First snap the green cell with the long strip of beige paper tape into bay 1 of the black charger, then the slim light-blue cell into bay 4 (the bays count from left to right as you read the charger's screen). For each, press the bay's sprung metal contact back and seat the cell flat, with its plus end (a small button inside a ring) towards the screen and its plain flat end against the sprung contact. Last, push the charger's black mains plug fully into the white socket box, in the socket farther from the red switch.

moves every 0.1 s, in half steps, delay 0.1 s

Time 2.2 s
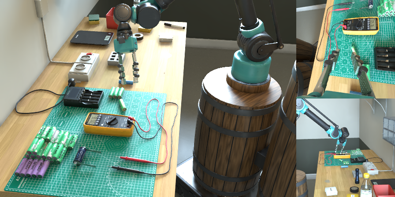C534 R480681539513583446403521510040

R470548462506440535500
R478542460505448529500
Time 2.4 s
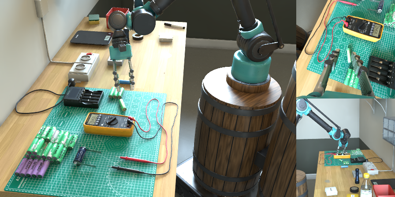C534 R476687535513586451401508488040

R488528471503464518500
R496510488
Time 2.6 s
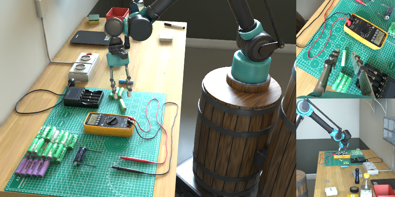C534 R474691531514588454404501473040

R501500498501498503500
hold
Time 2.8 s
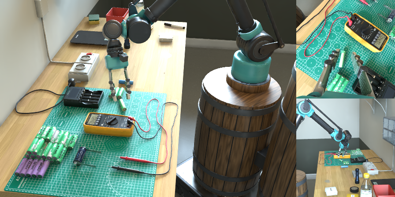C534 R474691531514588454404500472040

hold
R507510497
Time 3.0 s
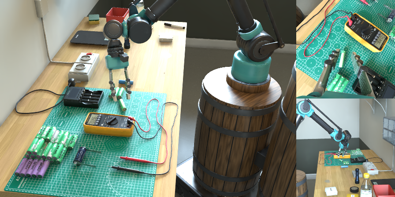C534 R474691531513588454404500472040

R513534491
R512544489
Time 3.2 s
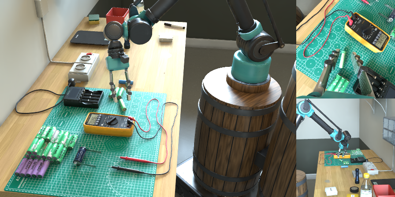C534 R475695530513588454404500472040

R506538490
R504524493
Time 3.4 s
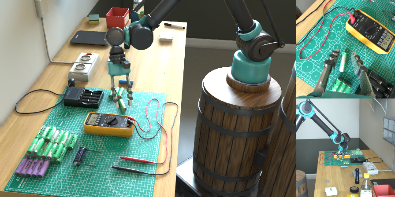C534 R476699529513588454404500472040

hold
hold
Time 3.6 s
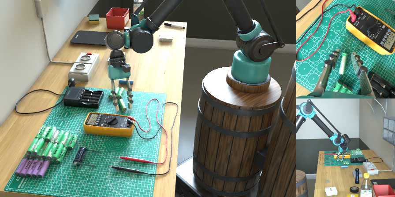C534 R476701528513588454404500472040

hold
hold
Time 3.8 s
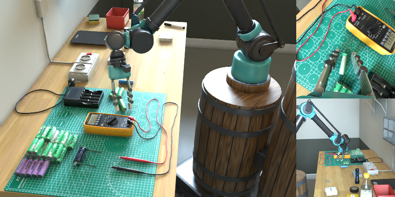C534 R476701528513588454404500472040

hold
R503494499
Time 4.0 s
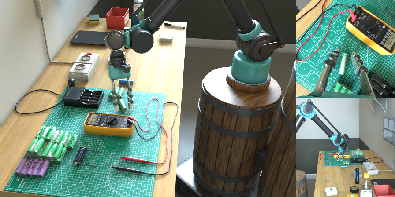C534 R476701528513588454404500472040

hold
hold
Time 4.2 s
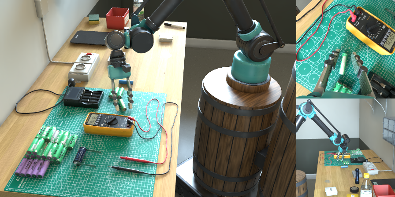C534 R476700528513588454404500472040

R502498501500500500460
hold
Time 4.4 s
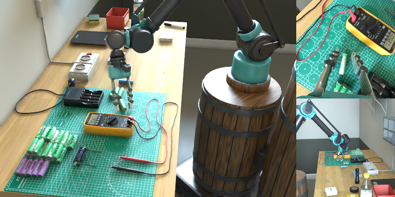C534 R476700528513588454404500472040

R503500499
R503500499
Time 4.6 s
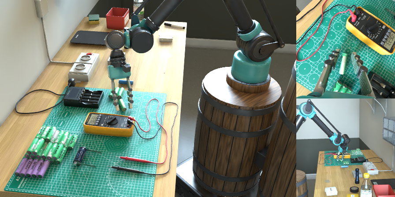C534 R476701528513588454404500472039

hold
hold
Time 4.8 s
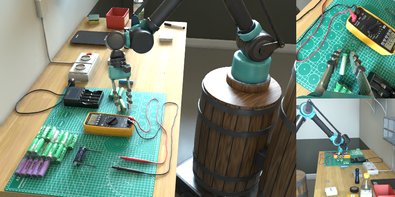C534 R476701528513588454404500472018

hold
hold
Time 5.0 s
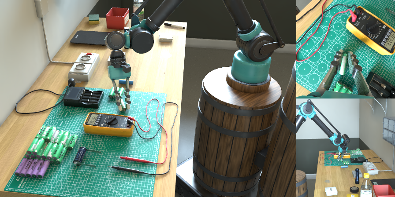C534 R476701528513588454404500472018

hold
hold
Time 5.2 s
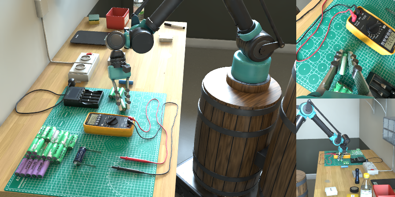C534 R476701528513588454404500472017

R502492501
R499468502502504501500
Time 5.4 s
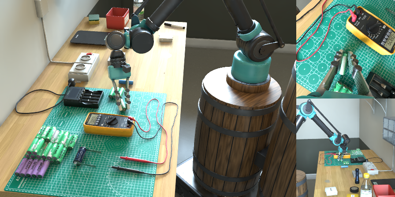C534 R476701528513588454404500472017

R493442503504510500500
R481428504511526498500
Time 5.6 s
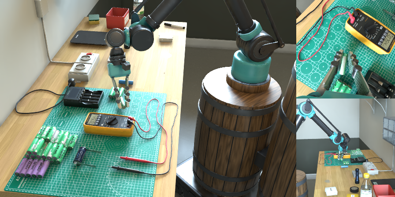C534 R476695529512589455403501476017

R465428506517544496500
R451450506523562498500
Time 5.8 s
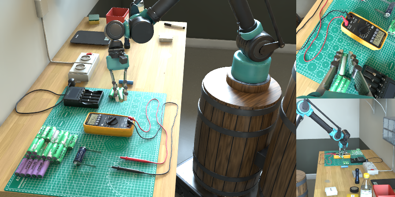C534 R472687529507591460400504491017

R441476510525574502500
R436492511522580507500
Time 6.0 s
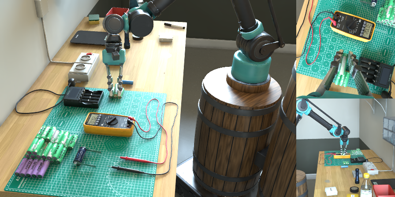C534 R465684530497595468402503518017

R436498511517580511500
R435498513512582515500
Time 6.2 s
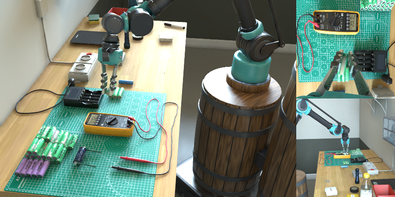C534 R458684531486596477412498547017

R433498512506582520500
R431498511500580526500
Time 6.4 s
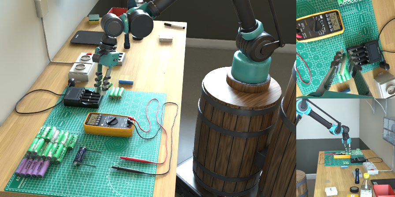C534 R451684533474595486430491571017

R430498512495578530500
R430496512488576533500
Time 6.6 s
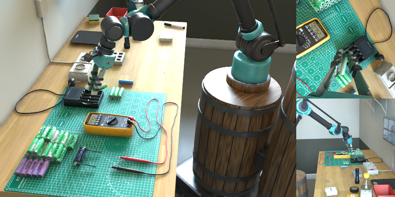C534 R443684534461592494455487588017

R430496512483574537500
R431498511478568538500
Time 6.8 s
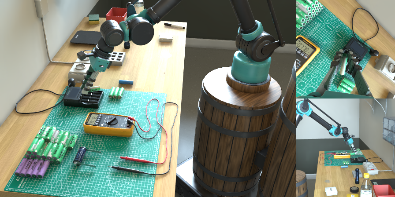C534 R435684535449586501482488598017

R439498510476558537500
R464498508484534525500
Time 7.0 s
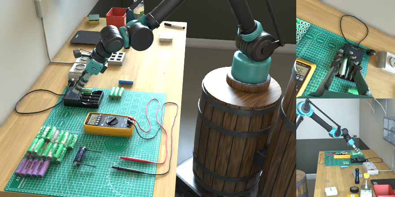C534 R428684536438579506506497600017

R489496502494512510500
hold
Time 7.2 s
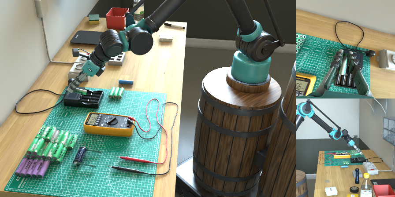C534 R426684536435576507511500599017

hold
hold
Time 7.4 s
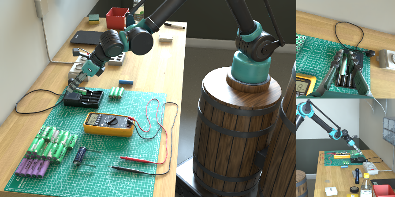C534 R426684536435576507511500599017

hold
R505504503502502516500
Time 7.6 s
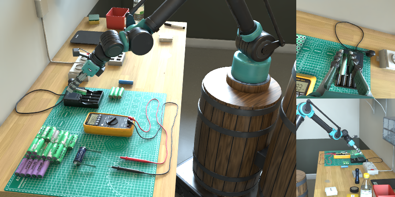C534 R426684536435576507511500599017

R508510505505502529500
R511516502505502529500
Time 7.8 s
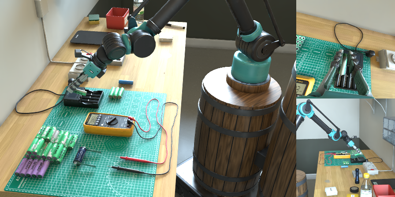C534 R427686537428568509512500599017

R510522499503502521500
R513522499501500510500
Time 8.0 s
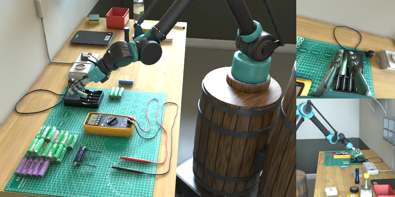C534 R428688537422562510512500599017

R519518500
R523512498499500497500
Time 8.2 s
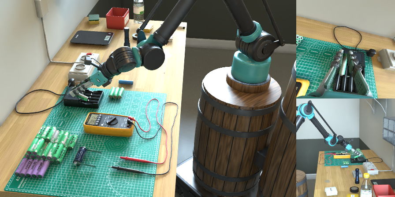C534 R429691537421561510512500599017

R524510496500500493500
R524512496498500489500
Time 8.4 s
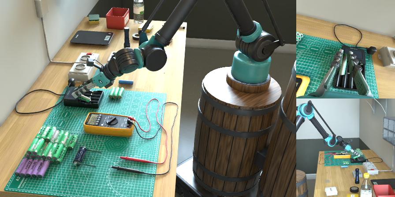C534 R432692536422562510512500599017

R524514496497500486500
R518514497498500484500
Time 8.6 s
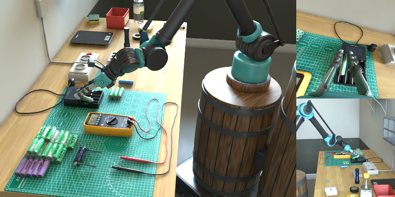C534 R434693536425566509512500599017

R513514499499500483500
R508518498498500477500
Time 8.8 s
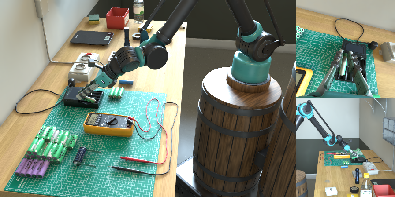C534 R435694536429570509512500599017

R506516499496500476500
R507512500497500479500
